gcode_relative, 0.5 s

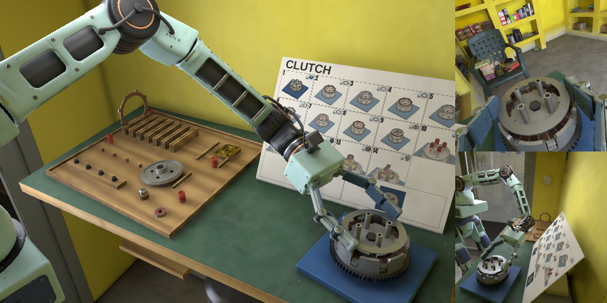R 545 -348 98, -16 -93 -34, -98 17 0, 107. Base. Camera 8 -545 610, 59 60 -54, 69 -72 -6

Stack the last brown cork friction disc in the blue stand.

G91 G1 X-0.6 Y-0.2 Z1.9 A0.0 B0.0 C0.0 S121.3
